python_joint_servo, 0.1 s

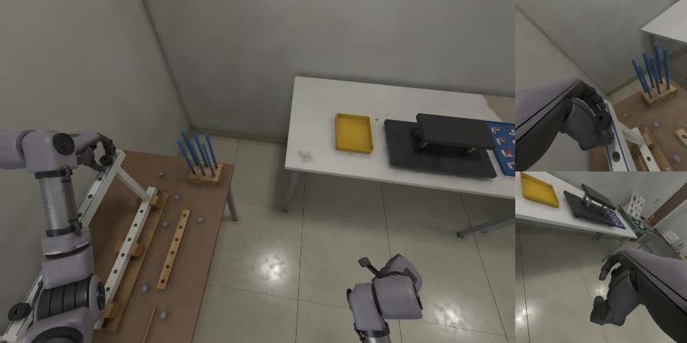R joints -29 5 131 -29 -87 66, 261 -379 205, 0 0 -100, 42 -91 0, 17, tips 15 24 109, 23 69 110, 5 44 74, -11 40 66, -27 37 60. L joints 38 21 85 28 -87 -10, 637 395 363, 0 -1 -100, -99 17 0, 42, tips 15 -18 124, 23 -76 125, 5 -75 125, -11 -41 62, -27 -39 56. Torso joints 546. Base. Head -6 60. Camera 226 -7 923, 50 -6 -87, -11 -99 0
right.servo_j([-0.511, 0.094, 2.280, -0.514, -1.510, 1.158])
right.gripper.move(0.017)
right.move_thumb(0.015, 0.024, 0.109)
right.move_index(0.023, 0.069, 0.110)
right.move_middle(0.005, 0.044, 0.074)
right.move_ring(-0.011, 0.040, 0.066)
right.move_little(-0.027, 0.037, 0.060)
left.servo_j([0.670, 0.370, 1.488, 0.482, -1.526, -0.167])
left.gripper.move(0.042)
left.move_thumb(0.015, -0.018, 0.124)
left.move_index(0.023, -0.076, 0.125)
left.move_middle(0.005, -0.075, 0.125)
left.move_ring(-0.011, -0.041, 0.062)
left.move_little(-0.027, -0.039, 0.056)
torso.move(0.546)
base.move(0.000, 0.000, 0.000)
head.move(-0.111, 1.046)

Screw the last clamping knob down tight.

right.move_index(0.023, 0.068, 0.110)
left.servo_j([0.657, 0.236, 1.501, 0.055, -1.530, 0.252])
left.move_thumb(0.015, -0.019, 0.124)
left.move_index(0.023, -0.075, 0.126)
left.move_ring(-0.012, -0.040, 0.065)
left.move_little(-0.027, -0.038, 0.059)
